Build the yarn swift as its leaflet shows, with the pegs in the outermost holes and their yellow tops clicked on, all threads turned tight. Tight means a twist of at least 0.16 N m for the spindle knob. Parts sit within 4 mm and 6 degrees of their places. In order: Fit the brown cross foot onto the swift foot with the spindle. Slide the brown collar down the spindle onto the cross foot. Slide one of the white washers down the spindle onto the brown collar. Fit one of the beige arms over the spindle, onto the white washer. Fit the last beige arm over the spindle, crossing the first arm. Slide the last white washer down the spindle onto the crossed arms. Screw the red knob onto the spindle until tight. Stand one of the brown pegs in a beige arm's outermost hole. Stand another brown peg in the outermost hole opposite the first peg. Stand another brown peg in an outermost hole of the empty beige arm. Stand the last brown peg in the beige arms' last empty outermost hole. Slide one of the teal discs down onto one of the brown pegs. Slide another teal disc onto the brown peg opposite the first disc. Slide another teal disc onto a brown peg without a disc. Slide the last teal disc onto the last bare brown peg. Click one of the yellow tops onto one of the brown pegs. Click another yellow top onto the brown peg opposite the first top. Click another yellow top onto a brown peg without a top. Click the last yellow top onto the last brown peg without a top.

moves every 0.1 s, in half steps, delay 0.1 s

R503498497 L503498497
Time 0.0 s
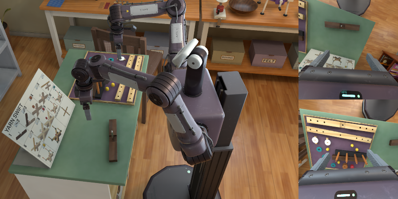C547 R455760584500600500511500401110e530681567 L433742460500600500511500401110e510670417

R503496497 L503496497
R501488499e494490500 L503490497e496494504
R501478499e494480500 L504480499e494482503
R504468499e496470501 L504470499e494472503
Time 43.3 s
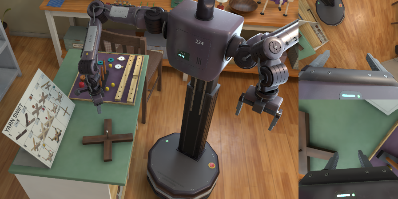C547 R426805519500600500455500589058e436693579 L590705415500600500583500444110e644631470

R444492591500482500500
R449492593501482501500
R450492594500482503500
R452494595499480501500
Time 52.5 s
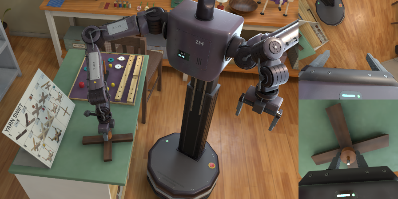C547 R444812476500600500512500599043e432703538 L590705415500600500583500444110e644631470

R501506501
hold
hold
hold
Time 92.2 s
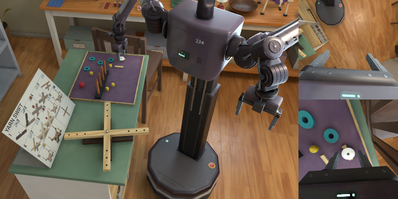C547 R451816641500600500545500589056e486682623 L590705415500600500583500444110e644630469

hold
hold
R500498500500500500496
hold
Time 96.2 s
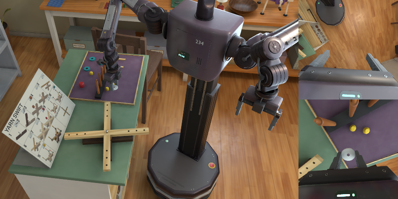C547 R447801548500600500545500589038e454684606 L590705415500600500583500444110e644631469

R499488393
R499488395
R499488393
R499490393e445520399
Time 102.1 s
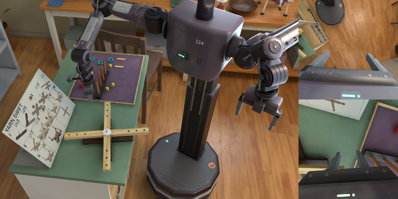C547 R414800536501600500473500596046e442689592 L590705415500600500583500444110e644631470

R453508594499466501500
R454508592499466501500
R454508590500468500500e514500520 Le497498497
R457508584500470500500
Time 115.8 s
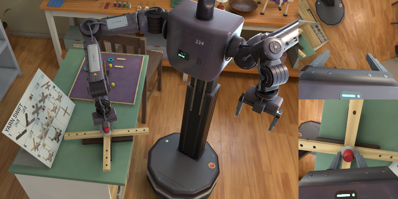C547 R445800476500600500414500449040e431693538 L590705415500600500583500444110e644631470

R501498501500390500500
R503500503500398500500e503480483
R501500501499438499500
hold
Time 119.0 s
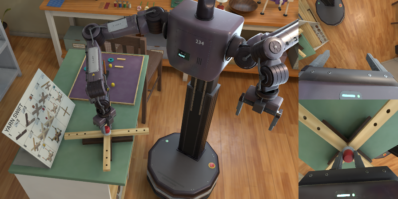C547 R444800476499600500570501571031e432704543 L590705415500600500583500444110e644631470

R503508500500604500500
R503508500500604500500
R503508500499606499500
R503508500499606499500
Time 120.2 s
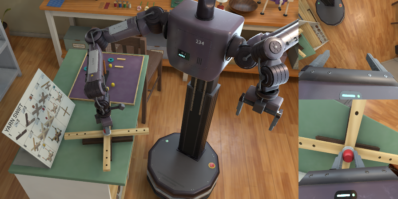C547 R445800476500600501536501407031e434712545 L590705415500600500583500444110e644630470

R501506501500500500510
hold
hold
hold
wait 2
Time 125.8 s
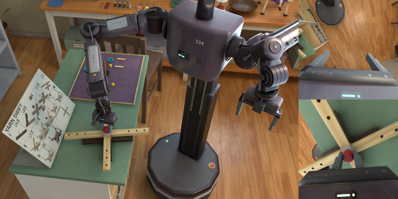C547 R445800476500600500413500549030e431699541 L590705415500600500583500444110e644631470

R503506503500608500500e503516500
R503506503499608499500
R503506503500608500500
R503506503501608499500
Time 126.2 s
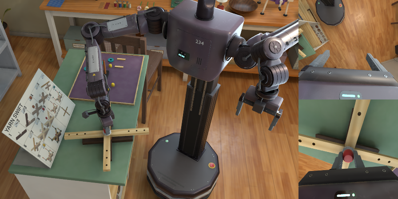C547 R445801476500600500478500598030e432702542 L590705415500600500583500444110e644631470

R504506501500608500500e503512500
R504506501500608500500
R504506501499608499500
R504506501499608499500
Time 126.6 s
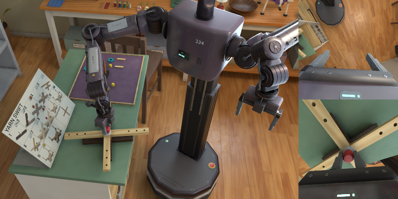C547 R445801476499600500557500582030e432705544 L590705415500600500583500444110e644630470

R503506500500608500500
R503506500500610500500e503512497
R503506500499610499500
R503506500500608500500
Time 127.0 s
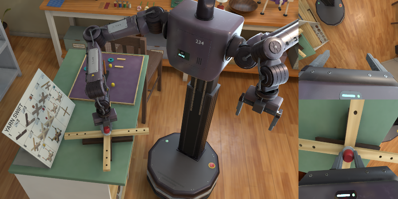C547 R445801476500600500599500512030e433708544 L590705415500600500583500444110e644631470

R503506500500608500500
R503506500499608499500
R503506500500608500500e504512501
R501506501500608500500
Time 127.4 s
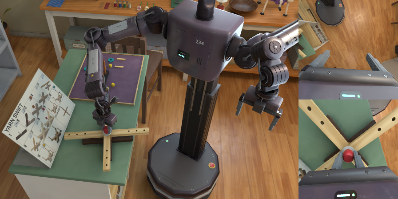C547 R445801476500600500576500435030e434711545 L590705415500600500583500444110e644630470

R501506501500584500500
R501506501500540500500
hold
hold
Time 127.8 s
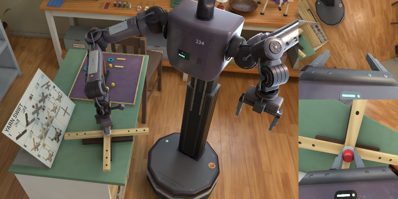C547 R445801476500600500536500407030e434712545 L590705415500600500583500444110e644630470

R501506501500500500510
hold
hold
hold
hold
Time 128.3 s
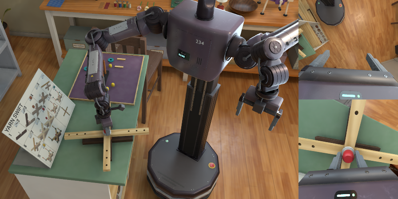C547 R445802476500600501536500407040e434713545 L590706415500600500583500444110e644631470

hold
R503498503499490501500
R501498501499452501500
R501498501500412500500
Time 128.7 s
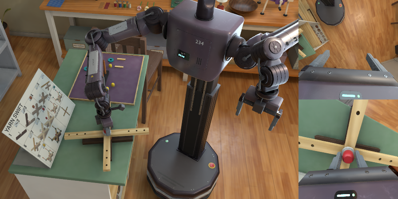C547 R445802476500600500550500414040e434712545 L590705415500600500583500444110e644631470

R500498500500396500500e496486493
R501498501500392500500
R501496501500392500500
R501496501500392500500
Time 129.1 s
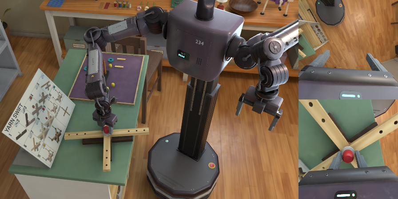C547 R445801476500600500598500478040e433709545 L590705415500600500583500444110e644631470

R500498503500392500500e496482490
R500498503500392500500
R501496501500392500500
R501498501500392500500
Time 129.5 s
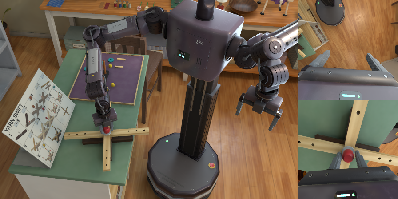C547 R445801476500600500582500557040e432706544 L590705415500600500583500444110e644631470

R501498501500390500500
R500498503500392500500
R500498503500392500500e497482492
R501496501500392500500
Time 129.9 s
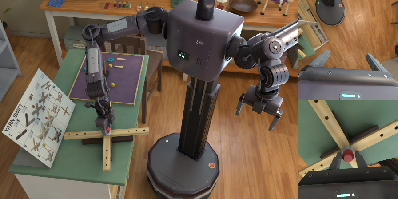C547 R445801476500600500523500597040e432704543 L590705415500600500583500444110e644631470

R501498501500392500500
R501500501499392499500
R501498501499390499500
R500498503499390501500e498482490
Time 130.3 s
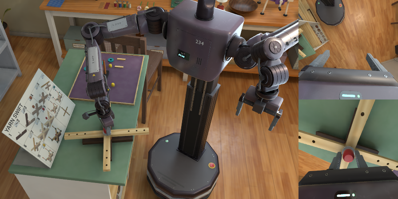C547 R445801476500600500435500576040e431700541 L590705415500600500583500444110e644631470

R501498501499392501500
R501498501500392500500
R501500501500392500500
R500498503500392500500
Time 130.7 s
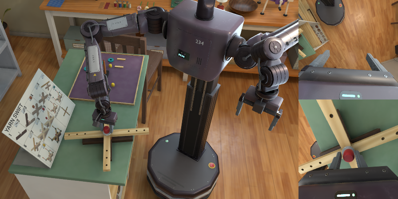C547 R445801476500600500400500502040e431697540 L590705415500600500583500444110e644630470

R500498503500392500500e500484489
R501500501500392500500
R501498501500392500500
R501498501500392500500e501480484
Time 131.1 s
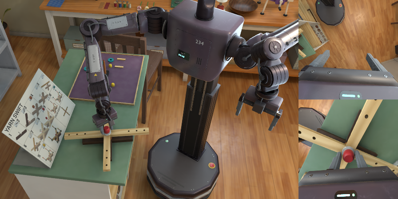C547 R445801476500600500431500427040e431694538 L590705415500600500583500444110e644631470

R500498503500392500500
R500498503500400500500
R501500501500436500500
hold
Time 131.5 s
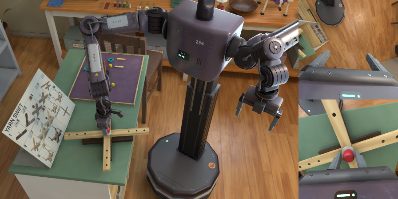C547 R445801476500600500493500400040e431690536 L590705415500600500583500444110e644631470

hold
R500498503500500500460
hold
hold
hold
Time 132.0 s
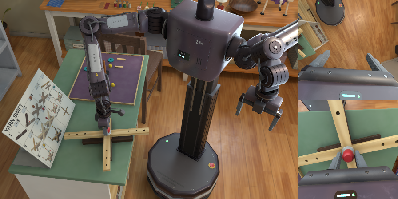C547 R445801476500600500495500400035e431690536 L590705415500600500583500444110e644631470

hold
hold
R501500501500508500500
R501500501500548500500
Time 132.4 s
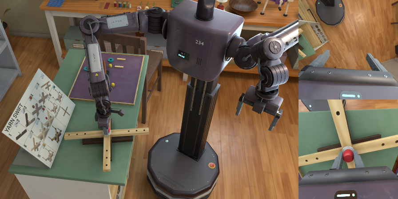C547 R445801476500600500492500400030e431690536 L590705415500600500583500444110e644631470

R501500501500588500500
R501502501499604499500
R501502501499608499500
R501502501500610500500e501516501
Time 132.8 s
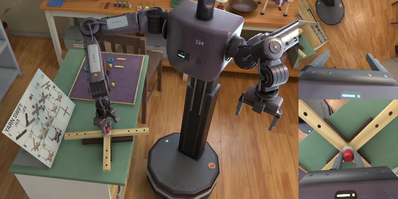C547 R445801476500600500427500432030e431694538 L590705415500600500583500444110e644631470

R503504503500610500500
R503504503500608500500
R503504503500608500500
R503504503500610500500
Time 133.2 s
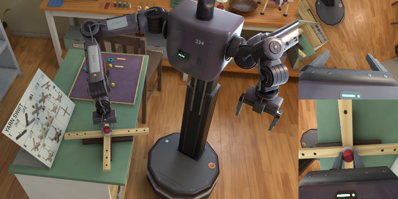C547 R445801476500600500400500509030e431698540 L590705415500600500583500444110e644630470

R503506503499608499500e501512501
R503506503499608499500
R503506503500608500500
R503508503500608500500
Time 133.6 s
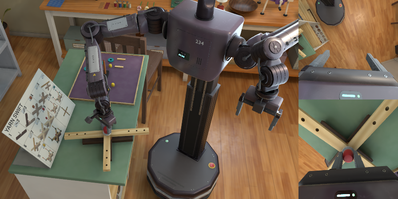C547 R445801476500600500440500580030e431700541 L590705415500600500583500444110e644631470

R503508503500610500500
R503508503500610500500
R503508503499608499500
R503508503500608500500e503514500
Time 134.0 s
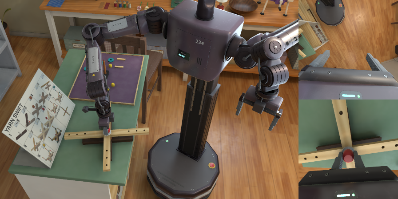C547 R445801476500600500509500600030e432703542 L590705415500600500583500444110e644631470

R504508501500608500500e503510497
R504508501499608499500
R503508500499608499500
R503508500500610500500
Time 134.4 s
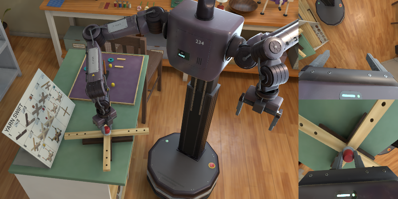C547 R445801476500600500586500552030e433706544 L590705415500600500583500444110e644630470

R503508500500610500500
R503508500499608499500
R503508500499608499500e504514501
R503508500500608500500e503510500
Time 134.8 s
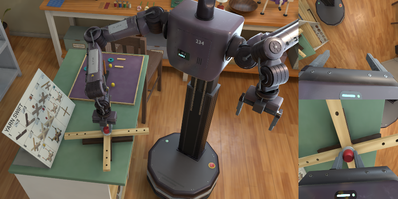C547 R445801476500600500596500471030e433710545 L590705415500600500583500444110e644630469

R503508500500608500500
R501508501500610500500
R501508501500602500500
R501508501500562500500
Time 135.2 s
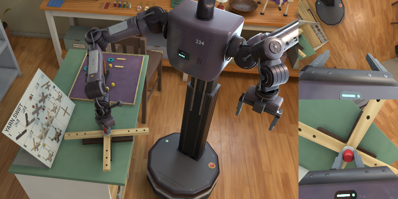C547 R445801476500600500545500410030e434712545 L590705415500600500583500444110e644631470

R501508501500520500500
hold
hold
R501508501500500500510
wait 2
